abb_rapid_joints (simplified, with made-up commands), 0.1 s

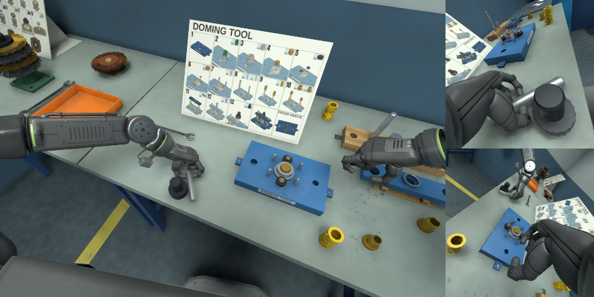R joints 96 84 -99 127 107 -55 -32, 389 -238 157, 0 0 -100, 35 94 0, 16, tips 14 19 90, 14 59 92, 5 36 62, -8 34 55, -18 32 50. L joints 76 59 -106 107 112 -38 -33, 409 154 2, -28 -12 -95, -40 92 1, 8, tips 16 -24 91, 21 -51 92, 6 -38 57, -8 -34 52, -17 -33 47. Torso joints 716. Base. Head 9 53. Camera 126 12 548, 59 10 -80, 16 -99 0
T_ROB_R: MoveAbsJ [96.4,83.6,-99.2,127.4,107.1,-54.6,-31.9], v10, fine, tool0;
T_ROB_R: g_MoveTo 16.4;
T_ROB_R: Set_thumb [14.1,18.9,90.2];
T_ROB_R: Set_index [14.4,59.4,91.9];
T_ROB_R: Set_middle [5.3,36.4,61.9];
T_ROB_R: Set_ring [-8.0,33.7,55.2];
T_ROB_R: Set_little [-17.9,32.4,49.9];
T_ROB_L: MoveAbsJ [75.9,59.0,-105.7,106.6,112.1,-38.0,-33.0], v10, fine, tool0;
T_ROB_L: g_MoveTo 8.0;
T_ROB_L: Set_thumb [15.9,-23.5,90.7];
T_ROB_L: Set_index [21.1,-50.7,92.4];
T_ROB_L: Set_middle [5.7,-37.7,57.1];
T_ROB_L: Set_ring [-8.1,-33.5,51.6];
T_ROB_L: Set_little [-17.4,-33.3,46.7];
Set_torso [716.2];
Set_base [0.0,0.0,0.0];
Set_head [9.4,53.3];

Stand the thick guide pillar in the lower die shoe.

T_ROB_R: g_MoveTo 16.5;
T_ROB_R: Set_thumb [14.2,18.4,90.5];
T_ROB_R: Set_middle [5.3,36.4,62.0];
T_ROB_R: Set_ring [-8.1,33.8,55.1];
T_ROB_R: Set_little [-17.3,32.4,49.3];
T_ROB_L: MoveAbsJ [76.2,59.2,-105.6,107.0,112.4,-38.5,-32.9], v20, fine, tool0;
T_ROB_L: g_MoveTo 0.0;
T_ROB_L: Set_thumb [15.2,-36.9,83.8];
T_ROB_L: Set_index [17.6,-37.5,83.3];
T_ROB_L: Set_middle [5.7,-37.6,56.4];
T_ROB_L: Set_ring [-8.1,-33.5,50.2];
T_ROB_L: Set_little [-17.0,-33.2,46.3];
Set_base [-0.2,0.0,0.0];
